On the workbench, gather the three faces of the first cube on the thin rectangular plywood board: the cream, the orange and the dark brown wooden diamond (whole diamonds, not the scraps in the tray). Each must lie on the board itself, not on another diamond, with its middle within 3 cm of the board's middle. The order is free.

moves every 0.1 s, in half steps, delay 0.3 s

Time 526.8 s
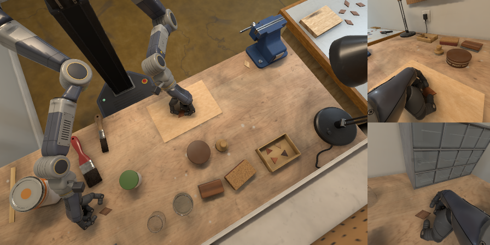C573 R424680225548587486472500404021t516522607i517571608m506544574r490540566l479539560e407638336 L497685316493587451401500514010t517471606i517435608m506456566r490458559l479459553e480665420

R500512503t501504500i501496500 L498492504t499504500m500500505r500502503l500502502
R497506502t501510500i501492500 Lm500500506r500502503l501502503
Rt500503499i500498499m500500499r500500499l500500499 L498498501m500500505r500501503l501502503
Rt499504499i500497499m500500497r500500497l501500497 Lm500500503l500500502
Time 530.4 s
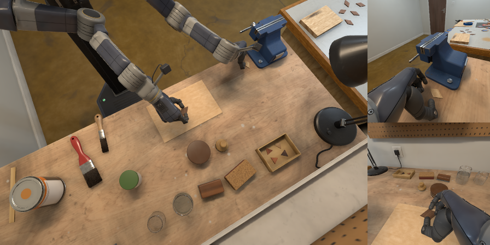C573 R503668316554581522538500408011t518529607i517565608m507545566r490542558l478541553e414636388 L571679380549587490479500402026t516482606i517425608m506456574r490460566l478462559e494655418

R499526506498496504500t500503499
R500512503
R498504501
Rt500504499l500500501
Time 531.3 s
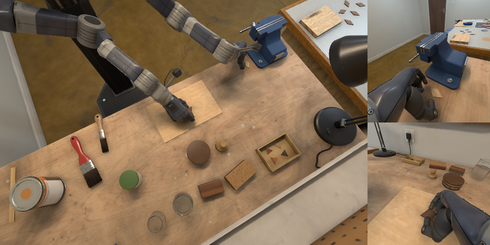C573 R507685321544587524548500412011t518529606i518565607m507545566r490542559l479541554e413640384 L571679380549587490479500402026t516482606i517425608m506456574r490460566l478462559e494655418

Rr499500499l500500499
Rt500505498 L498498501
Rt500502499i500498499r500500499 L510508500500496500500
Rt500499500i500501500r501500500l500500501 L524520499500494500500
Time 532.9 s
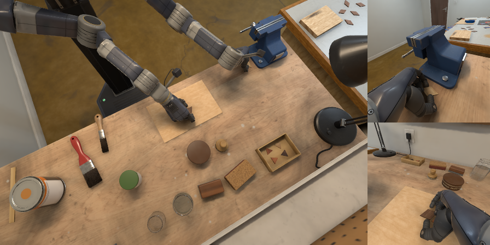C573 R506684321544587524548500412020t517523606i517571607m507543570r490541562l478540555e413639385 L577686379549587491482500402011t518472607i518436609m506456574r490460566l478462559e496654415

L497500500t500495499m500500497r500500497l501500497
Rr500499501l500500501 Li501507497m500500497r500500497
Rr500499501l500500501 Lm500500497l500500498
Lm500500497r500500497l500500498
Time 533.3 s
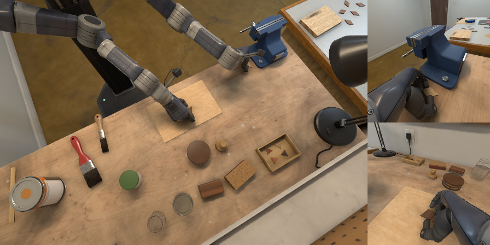C573 R507684321544587524548500412020t517523606i517571607m506544574r490541565l479539558e413639385 L577686379549587491482500402011t518473606i518438608m506456571r490460563l479461557e496654415

R498498501 Lm500500497l500500498
R496488501 L496488501m500500497r500499497l500499498
R493474500 L494472499
R481452494504500495500 L484448492498508494500t499499498i501506498m500499498l500499499
R462436486508500487500 L467432482496520488500t498500498i500505498r499499499l500499499e491508524
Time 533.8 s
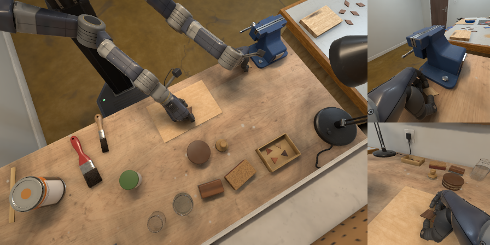C573 R506684321544587524548500412020t517523606i517571607m506544574r490540566l479539559e413639385 L577686379549587491482500402011t518473607i518437608m506456566r491460559l479461554e496654415

R439440478510500480500 L439438465495532484500m500500501r499499500l500499500e472522533
R420456470512500479500 L417456449494542479500t499498499i501505498e451538531
R414470465510498480500 L405478439493546480500t500497499m500500501e439544528
R411480461508498484500 L402492436491546484500t500496498i501506497m500499499r500499499e431542524
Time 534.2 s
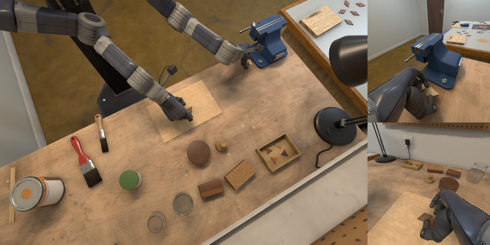C573 R503675319548584526547500412020t517523606i517571607m506544574r490540566l479539559e413639387 L573677377552585486475500403012t518473607i518438608m506455564r490459557l479459552e495655418

R408486461507500490500 L401498434492544489500i501507497l500500499e429536518
R410488463504500495500 L402500436494544492500m500500498e431530514
R420488470 L402500436495546496500t499498498i501506497m500500499e437526512
R434490475 L402498436497546500500t499499498e448520507
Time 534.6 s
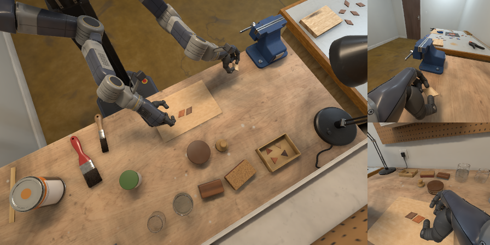C573 R485667312559574532548500412020t517523606i517571607m506544574r490540566l479539559e409644387 L554670363554576464444500417012t518473607i518438608m506455565r490458557l478459552e482664424

R461494484 L402498436503546500500t499500498i501505498m500500501l501500501e466512501
R486496495 L402500436507546502500i501504498m500500502r500501501e486504498
L402506436512546506500m500501502r500501502l501501502e507498492
R498498501 L403514437515546506500t499497499i500504498e522494486
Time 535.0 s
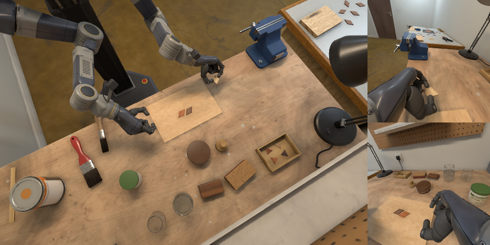C573 R468665305561572533548500412020t517523606i517571607m506544574r490540566l479539559e407648383 L532670348541573445419500441012t518473607i518438608m506455563r490457557l478459551e468670427

L417530445518546507500i501505498e523494490
L433546457521544504500t500496498i501506497m500499499r500499499l500499499e518494497
L457548472518536501500i501507497m500499498r500499498
L478542487514524502500t499496497l500499498
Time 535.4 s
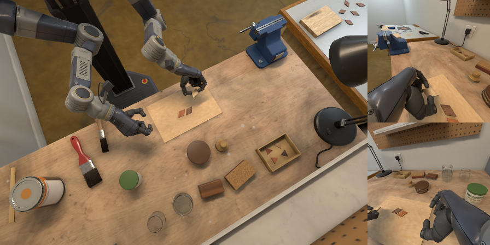C573 R466664304561572533548500412020t517523606i517571607m506544574r490540566l479539559e407648383 L510672333518579441404501472012t517474606i518438608m506456565r490458558l479459553e468670425

L489528496507512502500r500499498
L494514499t499499498i501505497
L496506501500502500500t499500499i501505498m500500501r500500501l500500501
Lm500501502r500501502l500501502
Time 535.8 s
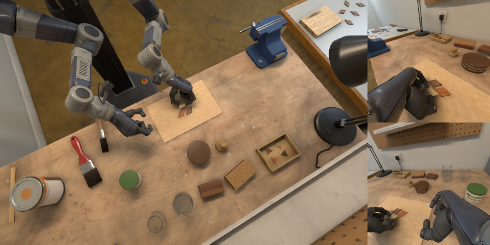C573 R466664304561572533548500412020t517523606i517571607m506544574r490540566l479539559e407648383 L499683327501587450400500499012t518473607i518438609m506455564r490457557l478458552e471669425

Lt499499499i501504498r500501502
Lm500500502
Lm500500501r500500501
Lt500499500i500501500
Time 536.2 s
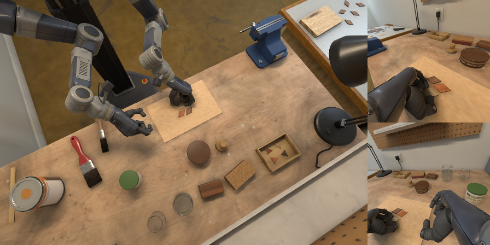C573 R466664304561572533548500412020t517523606i517571607m506544574r490540566l479539559e407648383 L498685326499587450400500502012t517474607i518438608m506455564r490457557l478459552e470669426

Lt500501500i500499500m500500499r500500499
Lt500502500i500498500r500500499
L498500501t500504500i500496500
Lt500504500i499491500m500501503r500501502l500500502
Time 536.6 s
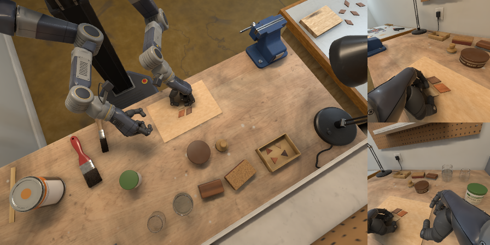C573 R466664304561572533548500412020t517523606i517571607m506544574r490540566l479539559e407648383 L498685326499587450400500501012t517474607i518438608m506456566r490458559l478459553e470669426

Lt500501500m500500506r500503503
Li499495499m500500506r500503504l501502503
L498498501m500500505r500502503l501502503
L498486501m500500503r500500502l501501504
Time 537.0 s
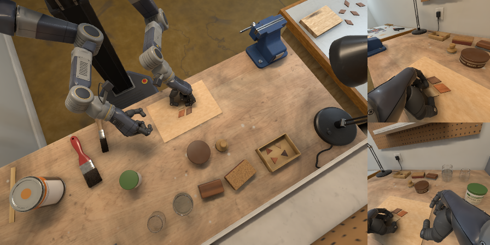C573 R466664304561572533548500412020t517523606i517571607m506544574r490540566l479539559e407648383 L499685326499587450400500501018t517478607i518434608m506456566r490458558l478459553e470669426

L500472503m500500502r500500502
L511452512492500499500i500501500e509496506
L524434525480500500500r500500502l500500501e495498526
L541436542477500500500r500499501e493494550
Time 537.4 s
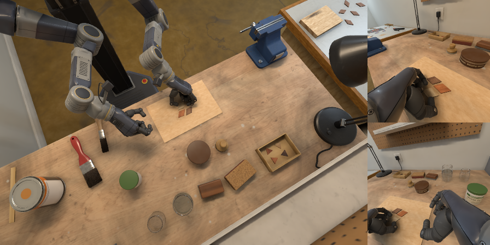C573 R466664304561572533548500412020t517523606i517571607m506544574r490540566l479539559e407648383 L499684326499587450400500501020t517477607i517429607m506456573r490461563l479461558e470669426

L553448555477500500500r500499501e516476575
L559460559478500501500e537458592
R498500501 L552472553483500500500r500499501e524460582
L540480543490500500500
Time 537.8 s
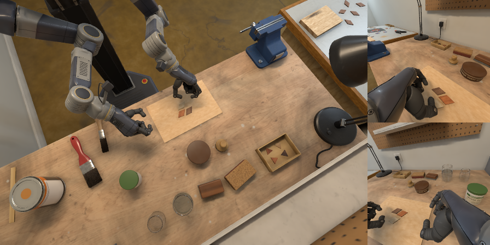C573 R466664304561572533548500412020t517523606i517571607m506544574r490540566l479539559e407648383 L504671331499581441400500501019t517477607i517430607m506456574r490461565l479461559e470668431

L520488523
L505494506499500498500
hold
hold
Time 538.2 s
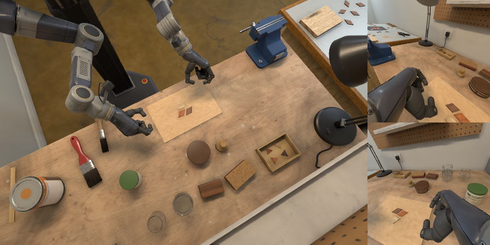C573 R467664304561572533548500412020t517523606i517571607m506544574r490540566l479539559e407648383 L516665342499572431400500501019t517477607i517430607m506456574r490460566l479461560e474660448

hold
hold
hold
hold
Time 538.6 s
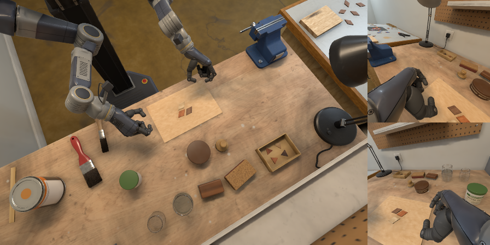C573 R466664304561572533548500412020t517523606i517571607m506544574r490540566l479539559e407648383 L517664343499572431400500501019t517477607i517430607m506456574r490460566l479461560e474660449

hold
hold
hold
hold
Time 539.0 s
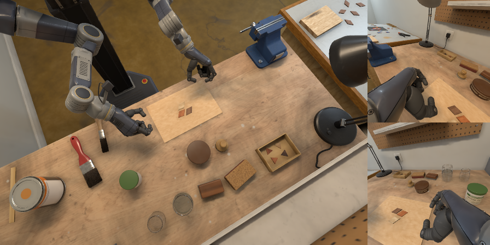C573 R466664304561572533548500412020t517523606i517571607m506544574r490540566l479539559e407648383 L517664343499572431400500501019t517477607i517430607m506456574r490460566l479461560e474660449

hold
hold
hold
hold
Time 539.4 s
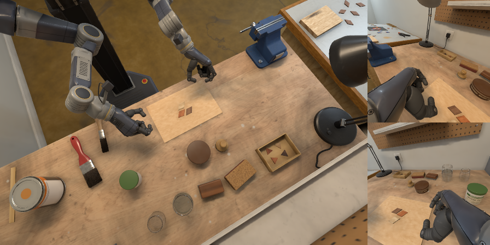C573 R466664304561572533548500412020t517523606i517571607m506544574r490540566l479539559e407648383 L517664343499572431400500501019t517477607i517430607m506456574r490460566l479461560e474660449

done
